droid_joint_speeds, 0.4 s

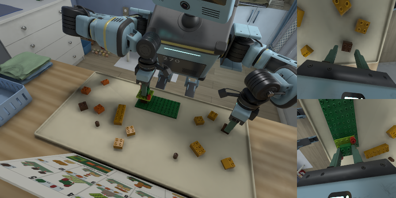R joints 147 32 -94 123 -72 87 -2, 406 -100 80, 0 -1 -100, 100 1 0, 31. L joints 128 61 -79 126 98 -99 -43, 432 265 51, 0 -1 -100, -95 32 0, 52. Torso joints 241. Base. Camera 888 47 552, -67 -18 -72, -32 94 6

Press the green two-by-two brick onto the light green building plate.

[-0.03, 0.00, -0.02, 0.01, -0.04, -0.02, 0.01, 1.00, 0.00, 0.00, 0.00, 0.00, 0.00, 0.00, 0.00, 0.53, 0.000, 0.000, 0.000, 0.000]
